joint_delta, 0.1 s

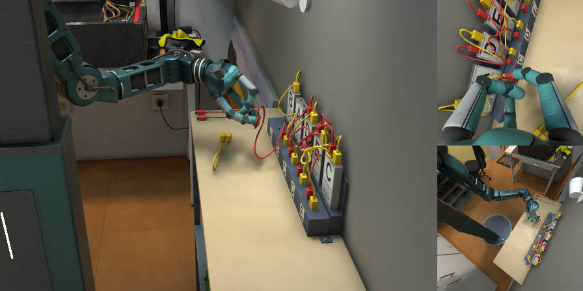R joints 53 15 75 -94 -67 -97, 183 -498 137, -49 -64 -59, 20 58 -79, 13, tips 0 17 118, 12 7 150, -12 7 150. Torso joints 719. Base. Camera -957 -283 688, 87 -10 -48, -11 -99 0

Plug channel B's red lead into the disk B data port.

R493525503511563495487t501500500i479488486m521488485 B500500500
